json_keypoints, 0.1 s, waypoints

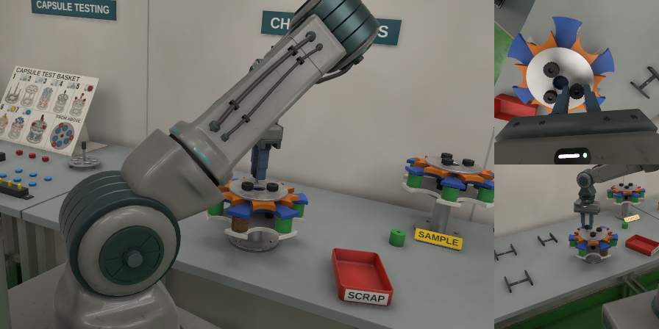R 588 111 162, 1 2 -100, 62 78 2, 26. Base. Camera -242 -330 476, 83 47 -30, 52 -85 8
{"arm": {"points": [586.6, 109.6, 282.0, 573.7, 93.5, 161.6, 602.0, 129.3, 162.4]}, "base": [0.0, 0.0, 0.000]}

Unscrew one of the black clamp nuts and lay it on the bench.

{"arm": {"points": [586.8, 110.0, 283.9, 585.4, 101.8, 163.8, 590.5, 121.1, 164.0]}, "base": [0.1, 0.0, -0.001]}
